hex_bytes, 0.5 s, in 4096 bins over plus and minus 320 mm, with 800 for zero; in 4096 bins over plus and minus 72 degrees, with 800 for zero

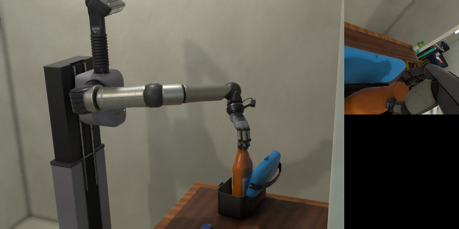R 235 627 1602, 0 100 -1, 18 -1 -98, 32, tips 12 17 104, 18 61 105, 4 63 105, -10 56 102. Camera 1595, -1 30 95, 100 4 0

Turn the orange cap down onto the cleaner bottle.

8038017DD8008008009687ED75D82E80887181A7FD83C80C80080E800
